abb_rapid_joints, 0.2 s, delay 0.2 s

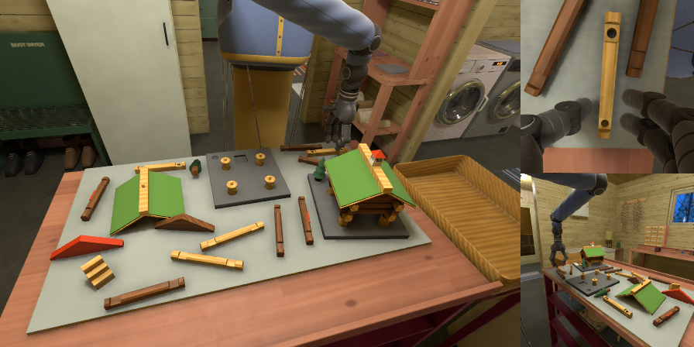R joints 94 -13 -111 107 -68 -2 15, 451 283 69, -1 0 -100, -97 -23 1, 30, tips 0 -27 177, 15 25 179, -15 26 179. Torso joints 820. Base. Camera 1296 -7 617, -76 1 -65, -2 100 5
MoveAbsJ [94.2,-12.7,-111.2,106.8,-67.5,-2.3,14.8], vmax, fine, tool0;
g_MoveTo 29.8;
Set_thumb [0.0,-26.8,176.8];
Set_index [15.2,25.3,178.6];
Set_middle [-15.2,25.6,178.5];
Set_torso [820.2];
Set_base [0.0,0.0,0.0];

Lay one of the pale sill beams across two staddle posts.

MoveAbsJ [92.9,-13.1,-113.1,105.8,-66.2,-3.5,14.1], vmax, fine, tool0;
g_MoveTo 17.4;
Set_thumb [0.0,-20.7,176.8];
Set_index [15.2,18.3,178.6];
Set_middle [-15.2,18.6,178.5];
Set_torso [815.1];
